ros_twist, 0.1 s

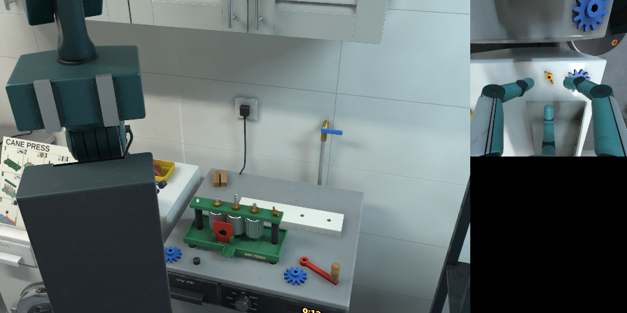R 494 -38 940, 0 0 -100, -50 86 0, 57, tips 0 -37 153, 32 19 153, -32 18 152. Base. Camera -782 -109 1929, 83 -16 -54, -20 -98 -2

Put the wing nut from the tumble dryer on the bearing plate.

twist: {linear: {x: -0.001, y: 0.002, z: -0.102}, angular: {x: -0.06, y: 0.04, z: 0.10}}
gripper: {position: 0.058}
thumb: {thumb_x: 0.000, thumb_y: 0.000, thumb_z: 0.000}
index: {index_x: 0.000, index_y: 0.000, index_z: 0.000}
middle: {middle_x: 0.000, middle_y: 0.000, middle_z: 0.000}
cmd_vel: {linear: {x: 0.000, y: 0.000}, angular: {z: 0.00}}
